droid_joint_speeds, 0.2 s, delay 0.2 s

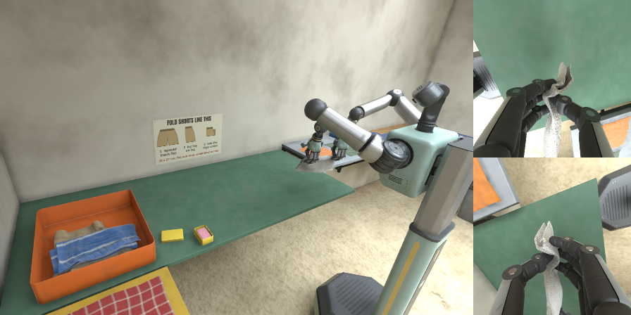R joints 119 25 -114 117 -71 7 16, 498 -105 196, 19 -3 -98, -94 27 -19, 4, tips 0 -6 142, 23 5 144, 0 15 147, -23 7 145. L joints 116 23 -114 105 -67 9 -26, 551 88 194, 18 -3 -98, 94 -29 18, 2, tips 0 5 142, 23 -2 144, 0 -15 147, -23 -5 144. Torso joints 726. Base. Camera -336 1295 830, 73 -54 -42, -57 -82 7

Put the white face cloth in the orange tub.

[0.04, -0.22, 0.02, -0.30, -0.06, 0.10, 0.22, 1.00, 0.000, 0.005, -0.002, 0.000, -0.008, 0.000, 0.000, -0.008, -0.002, 0.000, -0.010, -0.002, 0.05, -0.02, -0.09, -0.39, 0.10, 0.13, -0.62, 1.00, 0.000, 0.000, 0.000, 0.000, 0.000, 0.000, 0.000, 0.000, 0.000, 0.000, 0.000, 0.000, -0.001, 0.000, 0.000, 0.00]
